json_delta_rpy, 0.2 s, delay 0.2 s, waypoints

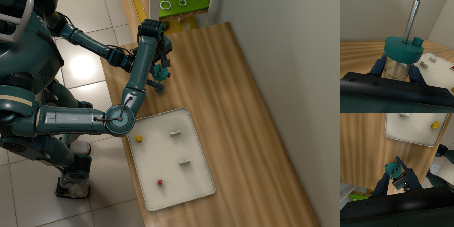R 472 48 222, 9 -1 -100, -77 -64 -7, 44. L 498 70 90, 89 -44 -9, -44 -90 0, 53. Base. Camera 453 -699 1404, 5 43 -90, 100 -2 4

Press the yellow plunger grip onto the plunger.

{"right": {"position": {"x": -13.5, "y": -39.6, "z": 4.6}, "rotation": {"roll": -2.2, "pitch": -6.4, "yaw": 16.7}}, "left": {"position": {"x": 0.1, "y": 0.2, "z": -0.6}, "rotation": {"roll": 0.4, "pitch": 0.7, "yaw": 0.2}, "grip": 0.39}, "base": {"forward": -0.3, "left": -0.3, "turn_left": 0.0}}
